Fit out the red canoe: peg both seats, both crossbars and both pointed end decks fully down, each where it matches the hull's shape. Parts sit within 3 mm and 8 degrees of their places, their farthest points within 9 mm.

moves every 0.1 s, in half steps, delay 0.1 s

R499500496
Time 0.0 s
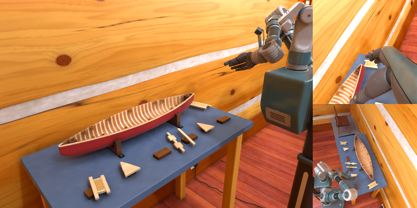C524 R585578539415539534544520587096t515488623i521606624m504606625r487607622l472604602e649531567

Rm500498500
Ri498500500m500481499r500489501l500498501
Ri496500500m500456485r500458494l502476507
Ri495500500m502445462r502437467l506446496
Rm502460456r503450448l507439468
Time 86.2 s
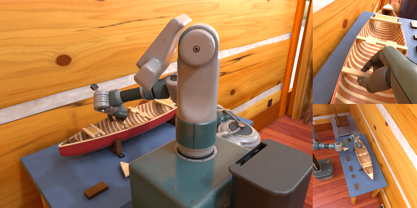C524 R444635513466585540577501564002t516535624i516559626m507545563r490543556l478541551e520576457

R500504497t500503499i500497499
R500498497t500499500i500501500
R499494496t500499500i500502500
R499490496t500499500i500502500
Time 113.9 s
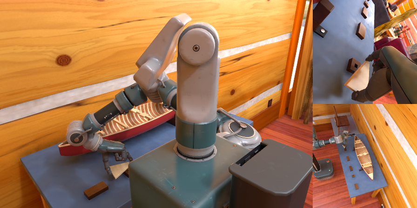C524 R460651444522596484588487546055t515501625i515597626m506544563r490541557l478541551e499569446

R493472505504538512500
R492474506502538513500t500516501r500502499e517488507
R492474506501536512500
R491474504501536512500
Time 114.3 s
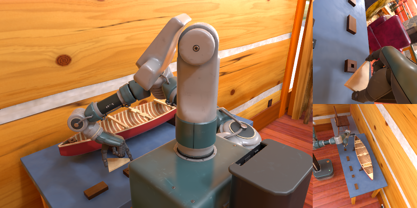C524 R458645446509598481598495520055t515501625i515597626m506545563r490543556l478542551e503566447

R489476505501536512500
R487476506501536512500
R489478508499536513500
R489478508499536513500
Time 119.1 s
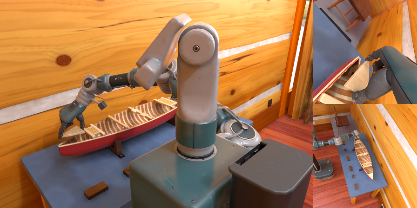C524 R406629469479595523425499434055t514501625i515597626m506545563r490543556l478542551e508563449

R493516483
hold
hold
hold
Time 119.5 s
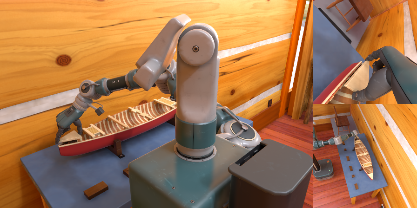C524 R405631467479595524424499435055t514501625i515597626m506545563r490543556l478542551e507563449

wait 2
R498500497
R498502497
R496504498
R496504498
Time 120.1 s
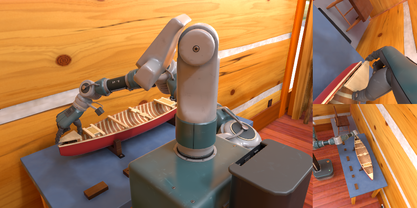C524 R405631467479595524424499435055t514501625i515597626m506545563r490543556l478542551e507564449

R496506498
R496506498
R498506497t502516500i500486502
R499508496
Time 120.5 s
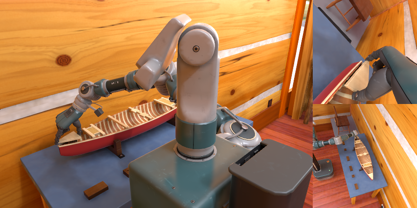C524 R404632468479595524424499435055t515501625i515597626m506545563r490543556l478542551e506565449

R502510496
R502512496
R502510496
R502510496
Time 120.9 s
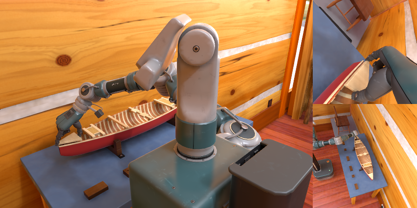C524 R405634467479595524424499435055t515501625i515597626m506545563r490543556l478542551e506566449

R502508496
R502510496
R500512497
R500498497
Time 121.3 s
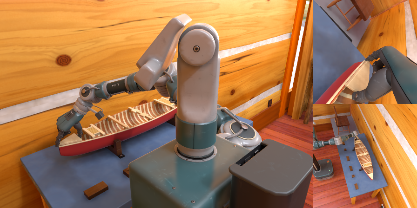C524 R405635467478595524424499435055t514501624i514597626m506545563r490543556l478542551e506566449

hold
hold
hold
hold
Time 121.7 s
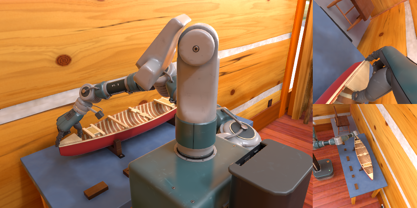C524 R405635467479595524424499435055t515501624i515597626m506545563r490543556l478542551e506566449

hold
R502506496
R502510496t501512501i500490502
R500506497t500504501i500497501
R500502497t501499500i501500500
R498496497t500498500i500501500
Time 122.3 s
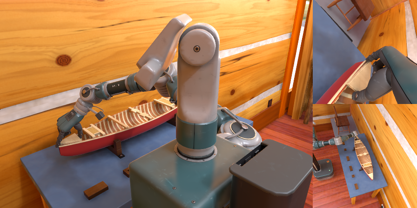C524 R405636467479595524424499435056t515500625i515598626m506545563r490543556l478542551e506566449

R499492496t500498500i500502500
R500492497t500498500i500503499
Rt500493500i500505499m500499502r500499501l500499501
Rt500492499i500505498m500499506r500499502l500500503
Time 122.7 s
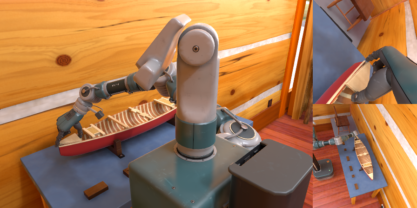C524 R405635467479595524424499435062t515496624i515601625m506545563r490543556l478541551e507566449

Rm500498507r500498506l500499504
Rm500499507r500499504l501497504
R500496497m500500505r500499506l501498504
R500486497m500501504r500499505l501499504
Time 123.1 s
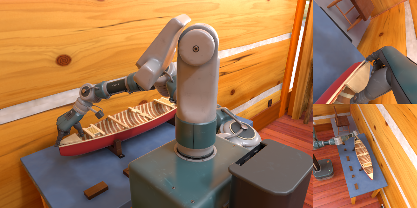C524 R405634467479595524424499435066t515490624i515600626m506543572r490541562l478539556e507565449

R501472494
R512458482r500500502
R524448468l500500501
R534436462
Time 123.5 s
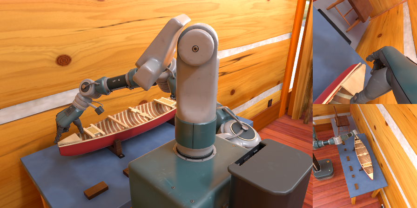C524 R407627465479595524424499435067t515490624i515600626m506544574r490540566l479539559e510559449

R536434458
R533444460
R528462466
R517482479
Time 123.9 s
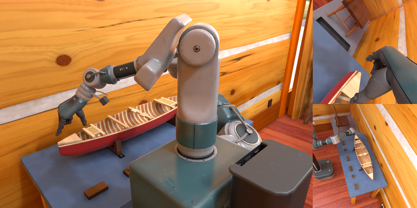C524 R414615457478595524424499435067t515490624i515600626m506544574r490540566l479539560e519548447

hold
hold
hold
hold
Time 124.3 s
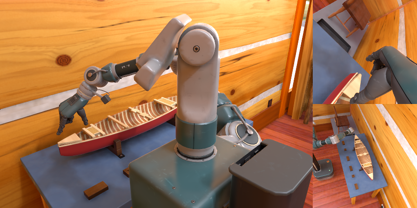C524 R415615456479595524424499435067t515490624i515600626m506544574r490540566l479539560e520547447

hold
R501498494
hold
R499498496
hold
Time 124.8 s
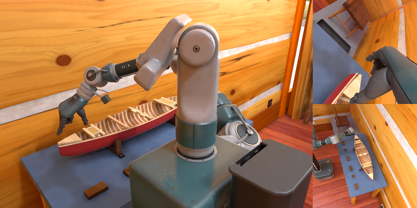C524 R415615456479595524424499435067t515490624i515600626m506544574r490540566l479539560e520547447

hold
hold
hold
hold
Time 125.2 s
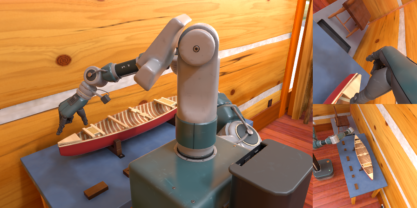C524 R415615456479595524424499435067t515490624i515600626m506544574r490540566l479539560e520547447

hold
hold
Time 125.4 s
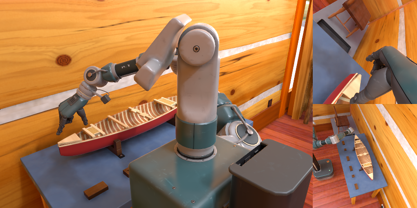C524 R415615456479595524424499435067t515490624i515600626m506544574r490540566l479539560e520547447

R500498497
done
